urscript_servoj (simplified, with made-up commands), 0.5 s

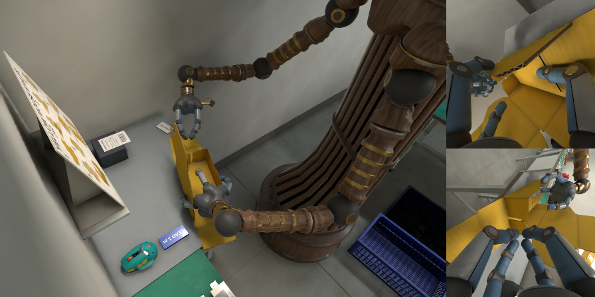R joints 39 35 -57 85 84 -78 -22, 720 -20 898, 4 87 -50, 72 32 62, 13, tips 0 -17 178, 17 0 179, 0 15 178, -18 0 179. L joints 61 28 -55 89 80 -91 -64, 679 231 862, 17 -82 -54, -27 49 -83, 96, tips 0 56 179, 79 -3 180, 0 -60 179, -79 7 180. Torso joints 353. Base. Camera 752 856 1808, -14 -65 -75, -99 14 6
right: servoj([0.6831, 0.6064, -0.9951, 1.4864, 1.4715, -1.3571, -0.3794])
right: rq_move(239)
right: set_thumb([0.000, -0.017, 0.178])
right: set_index([0.017, 0.000, 0.179])
right: set_middle([0.000, 0.015, 0.178])
right: set_ring([-0.018, 0.000, 0.179])
left: servoj([1.0634, 0.4887, -0.9589, 1.5579, 1.3918, -1.5900, -1.1086])
left: rq_move(130)
left: set_thumb([0.000, 0.056, 0.179])
left: set_index([0.079, -0.003, 0.180])
left: set_middle([0.000, -0.060, 0.179])
left: set_ring([-0.079, 0.007, 0.180])
set_torso([0.353])
set_base([0.000, 0.000, 0.0000])

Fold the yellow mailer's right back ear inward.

right: servoj([0.7021, 0.6040, -0.9914, 1.4867, 1.4651, -1.3714, -0.3817])
right: rq_move(237)
right: set_thumb([0.000, -0.017, 0.179])
right: set_middle([0.000, 0.017, 0.179])
left: servoj([1.0613, 0.4817, -0.9571, 1.5402, 1.3980, -1.5852, -1.1193])
left: rq_move(96)
left: set_thumb([0.000, 0.082, 0.181])
left: set_index([0.074, -0.003, 0.180])
left: set_ring([-0.067, 0.008, 0.180])
set_base([0.000, 0.000, -0.0004])
